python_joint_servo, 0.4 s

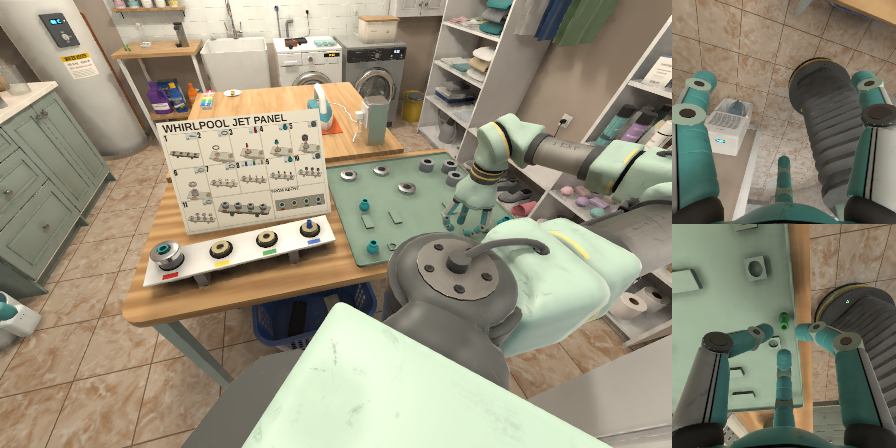R joints 86 136 -96 110 -120 97 28, 32 -642 76, 0 0 -100, -10 99 0, 28, tips 0 -22 146, 19 11 146, -19 11 147. L joints 110 25 -91 95 -111 118 -59, 483 88 261, 0 0 -100, 0 -100 0, 142, tips 0 82 147, 71 -41 147, -71 -41 147. Torso joints 380. Base. Head -59 45. Camera 65 -72 557, 36 -61 -71, -86 -51 0
right.servo_j([1.498, 2.376, -1.674, 1.917, -2.086, 1.686, 0.494])
right.gripper.move(0.028)
right.move_thumb(0.000, -0.022, 0.146)
right.move_index(0.019, 0.011, 0.146)
right.move_middle(-0.019, 0.011, 0.147)
left.servo_j([1.920, 0.429, -1.590, 1.655, -1.933, 2.053, -1.021])
left.gripper.move(0.142)
left.move_thumb(0.000, 0.082, 0.147)
left.move_index(0.071, -0.041, 0.147)
left.move_middle(-0.071, -0.041, 0.147)
torso.move(0.380)
base.move(0.000, 0.000, 0.000)
head.move(-1.034, 0.785)

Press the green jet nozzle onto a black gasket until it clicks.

right.servo_j([1.575, 2.368, -1.786, 1.904, -2.136, 1.637, 0.521])
right.gripper.move(0.019)
right.move_thumb(0.000, -0.017, 0.146)
right.move_index(0.015, 0.009, 0.146)
right.move_middle(-0.015, 0.008, 0.147)
base.move(0.000, 0.000, 0.001)
